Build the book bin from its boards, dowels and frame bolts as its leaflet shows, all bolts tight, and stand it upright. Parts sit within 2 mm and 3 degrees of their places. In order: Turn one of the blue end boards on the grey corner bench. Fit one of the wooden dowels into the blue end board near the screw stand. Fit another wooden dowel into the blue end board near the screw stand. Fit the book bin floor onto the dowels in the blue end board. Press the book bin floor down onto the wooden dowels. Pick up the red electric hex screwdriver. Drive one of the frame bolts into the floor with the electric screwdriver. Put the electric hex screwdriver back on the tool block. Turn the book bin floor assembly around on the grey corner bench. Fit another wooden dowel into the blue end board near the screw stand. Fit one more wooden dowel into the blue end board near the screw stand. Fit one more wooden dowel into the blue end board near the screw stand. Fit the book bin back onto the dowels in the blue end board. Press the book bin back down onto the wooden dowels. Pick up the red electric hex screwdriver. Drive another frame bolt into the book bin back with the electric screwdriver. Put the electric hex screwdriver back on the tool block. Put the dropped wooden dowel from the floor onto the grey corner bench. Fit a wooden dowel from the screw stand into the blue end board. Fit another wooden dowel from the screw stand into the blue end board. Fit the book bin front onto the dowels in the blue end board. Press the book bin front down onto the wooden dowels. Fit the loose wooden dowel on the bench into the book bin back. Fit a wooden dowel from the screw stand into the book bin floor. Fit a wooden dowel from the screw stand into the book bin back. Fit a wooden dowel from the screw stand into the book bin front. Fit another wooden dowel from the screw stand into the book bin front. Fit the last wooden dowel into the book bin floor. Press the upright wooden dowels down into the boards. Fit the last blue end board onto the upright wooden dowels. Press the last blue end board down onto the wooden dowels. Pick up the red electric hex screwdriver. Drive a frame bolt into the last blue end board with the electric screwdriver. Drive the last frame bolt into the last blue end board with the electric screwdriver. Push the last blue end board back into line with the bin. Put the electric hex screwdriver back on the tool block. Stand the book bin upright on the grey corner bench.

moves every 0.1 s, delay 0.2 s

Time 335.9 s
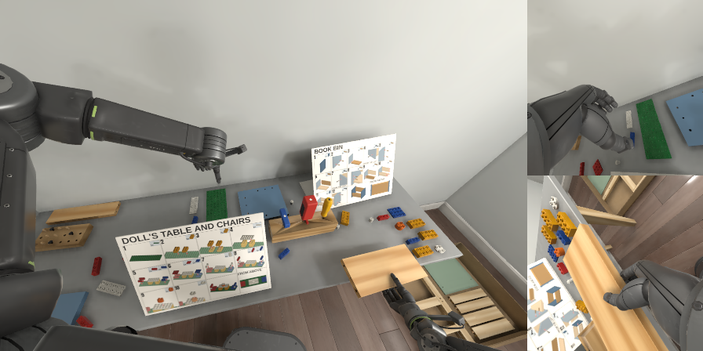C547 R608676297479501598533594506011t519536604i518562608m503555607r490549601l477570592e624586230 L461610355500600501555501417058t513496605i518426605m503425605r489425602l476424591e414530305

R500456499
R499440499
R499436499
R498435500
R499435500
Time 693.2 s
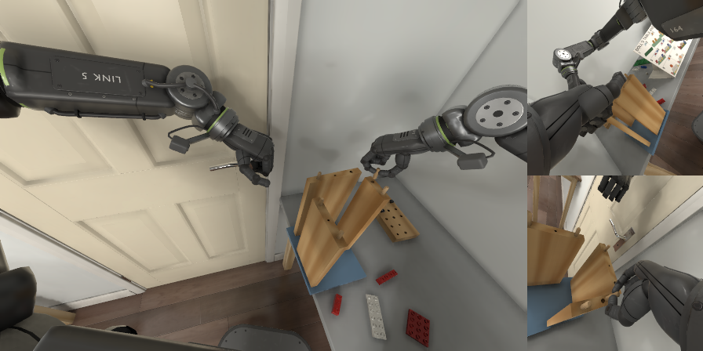C547 R565580326500600500415500553000t515530590i516546591m506537554r492536548l482535544e626552256 L500574317519598494406520528000t561428558i517465553m504466553r492469549l482469546e407519295

R501505496510500502500
R501505497506500501500t501503499m500500501
R500505498
R499505499
R499505499
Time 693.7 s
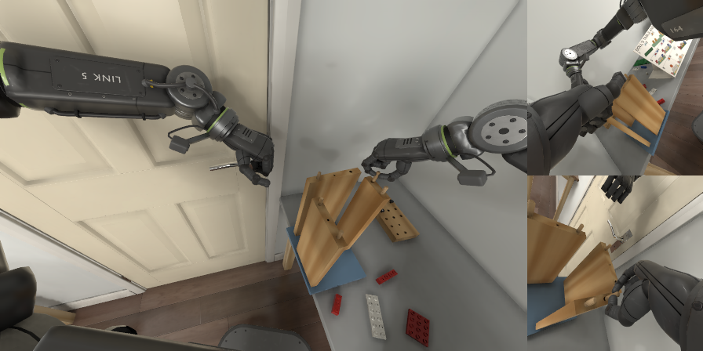C547 R565581326498599510415493552000t515530590i516546591m506537554r492536548l482535544e628553251 L500574317519598494406520528000t561428558i517465553m504466553r492469549l482469546e406519295

R499504499
hold
hold
R500501499
hold
hold
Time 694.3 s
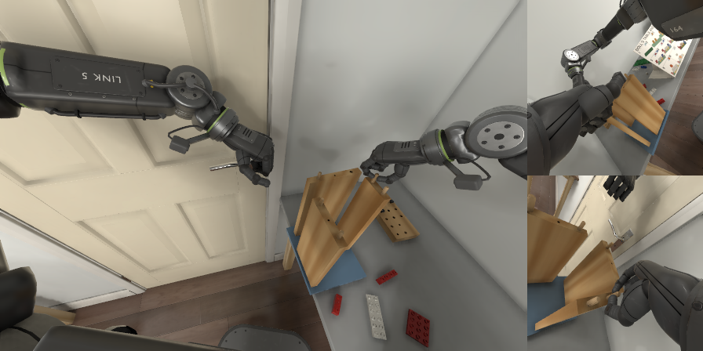C547 R565583326498599510415493552000t515530590i516546591m506537555r492536548l482535544e628554250 L500574317519598494406520528000t561428558i517465553m504466553r492469549l482469546e407519295

Rt502507497i501493497r500499501l501500501
R500501499t502512494i502489493
R500502499t503515492i503487491m500500499r499500500l501500500
R500503499i503486491r499501499l500500499
R500505499r500501498
R500507499m500500499l500500499
R500509499
R500509499
R500508499
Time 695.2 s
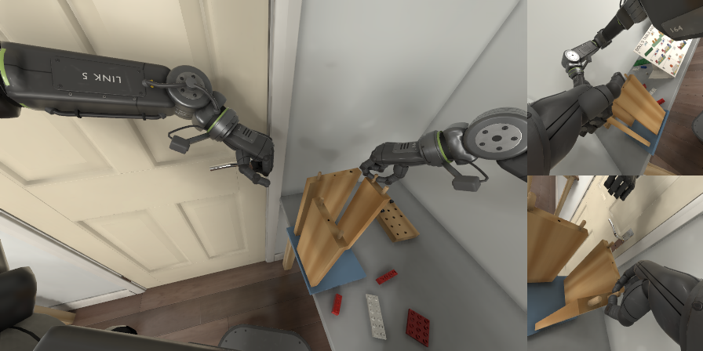C547 R565584326498599510415492552000t515530590i516546591m506537554r491536548l482535544e628554251 L500574317519598494406520528000t561428558i517465553m504466553r492469549l482469546e407519295

hold
hold
hold
hold
hold
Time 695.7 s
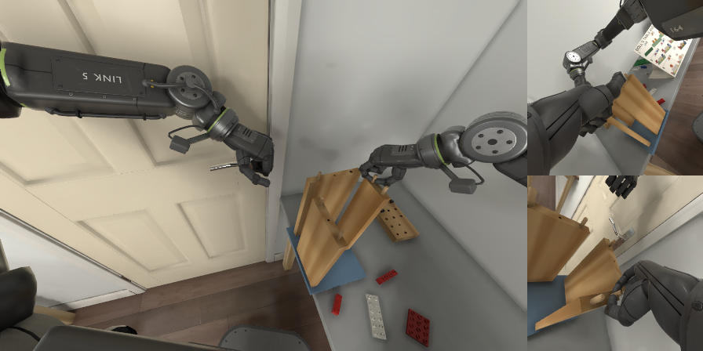C547 R565586326498599510415492552000t515530590i516546591m506537553r492536547l482535543e628554250 L500574317519598494406520528000t561428558i517465553m504466553r492469549l482469546e407519295

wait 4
R500500499t501511495i502489494
R500498499t501504498i501496498
R500495499t500499500i500501500
R499490498t500498500e500495502
R499477498t500498500i500502500e499491502
R502469501500501500500t500497500i500502500
R514479513502505500500t500494501i499507500m500500501r500499501l500500501
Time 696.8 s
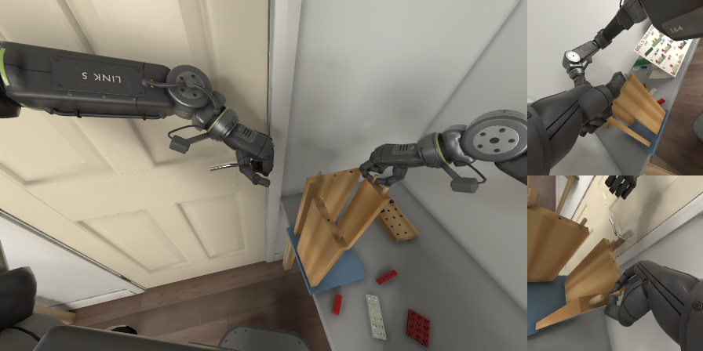C547 R565585326498599510415493552001t516529590i516547592m506537553r492536547l482535543e628554250 L500574317519598494406520528000t561428558i517465553m504466553r492469549l482469546e407519295

R527498526503510499500t499495500i498507500m500499505r500499504l500499503
R537513533504513498500t499497500i499506500m500499506r500499503
R542521534504515498500m499499506r500499506l500499504
R545525531505516498500m499500505l500499503
R545529528505517498500r500499504l501499503
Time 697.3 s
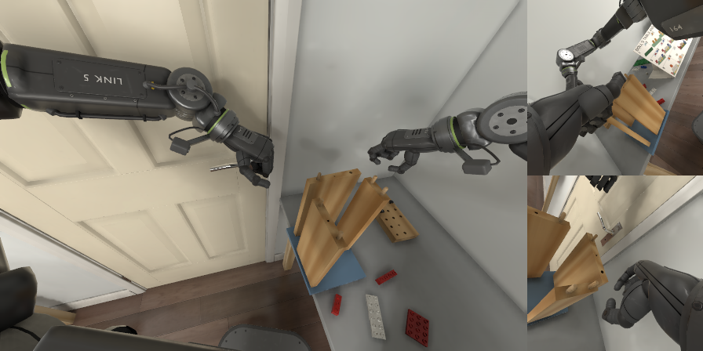C547 R571579331499599512419492558009t515523591i515554592m506537556r492535549l482534545e628553252 L500575317519598494406520528000t561428558i517465553m504466553r492469549l482469546e407519295

R544533524505518498500l501499502
R541536520505519499500
R531537514505519503500l500500501
R519537509505518508500
R505535504503517512500
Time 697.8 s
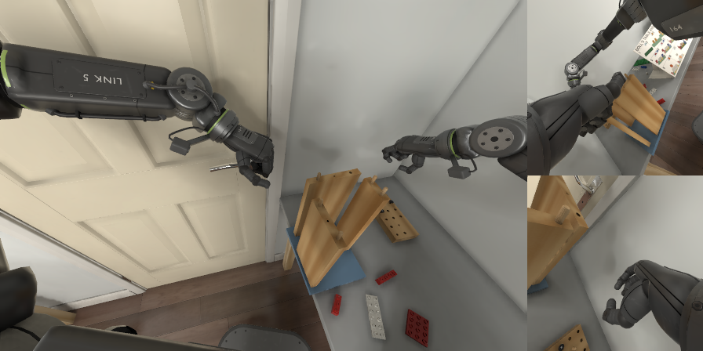C547 R592593346505598518437489577010t515523590i515556592m505536562r492534555l482532549e628557250 L500575317519598494406520528000t561428558i517465553m504466553r492469549l482469546e407519295

R497533501501516514500
R493533500498516515500e499508502
R495535501496516514500e498507506
R502538505494516512500
R510542508492517509500
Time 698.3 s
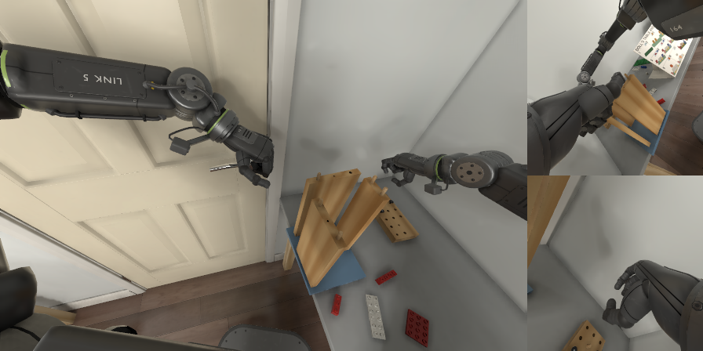C547 R595608348493598520462479590010t515523590i515556592m505536562r492534555l482533550e628561248 L500575317519598494406520528000t561428558i517465553m504466553r492469549l482469546e406519295

R519546511491518504500
R527548512491518500500
R532548513491517495500
R535546512491516493500
R533540509492515492500
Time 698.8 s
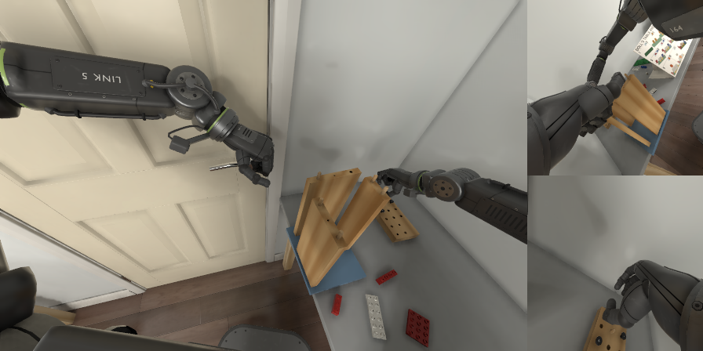C547 R600627352485598512489487598010t515523590i515556592m505536562r492534555l482533550e626565254 L500574317519598494406520528000t561428558i517465553m504466553r492469549l482469546e407519295

R530534506493513491500
R524525504495510492500
R517518502497507494500
R510510501498504496500
hold
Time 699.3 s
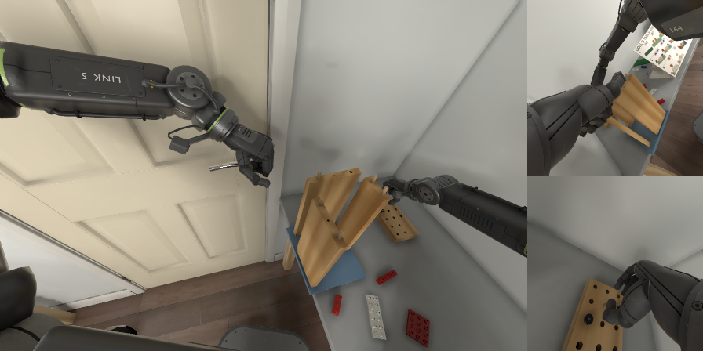C547 R614644356496600502509499600010t515523590i515556592m505536562r492534555l482533550e621572263 L500574317519598494406520528000t561428558i517465553m504466553r492469549l482469546e406519295

hold
hold
hold
R498507498e498501504
R497515498
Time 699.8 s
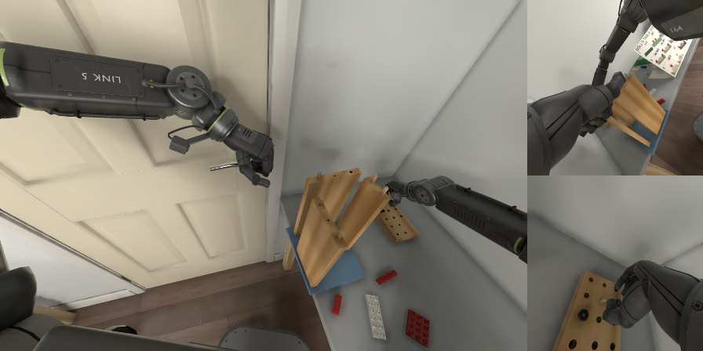C547 R617647356500600500512500599010t515523590i515556592m505536562r492534555l482533550e619573264 L500574317519598494406520528000t561428558i517465553m504466553r492469549l482469546e406519295

R497516498
R498513499
R499509499
R499507499
R499504498
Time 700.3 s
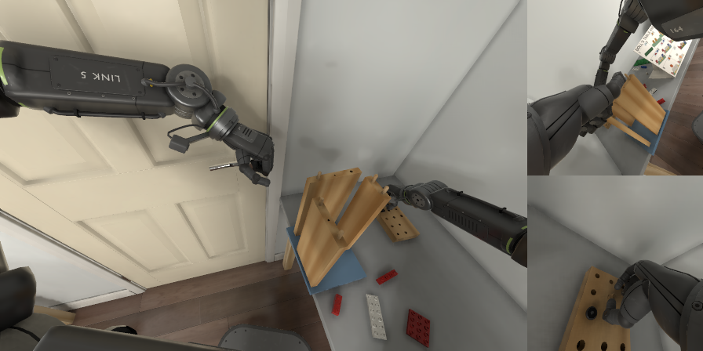C547 R616652356500600500512500599010t515523590i515556592m505536562r492534555l482533550e618574266 L500574317519598494406520528000t561428558i517465553m504466553r492469549l482469546e406519295

hold
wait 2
Rt500503500i500497500
Rt500505500i500495500
Ri500495500
Ri501495500
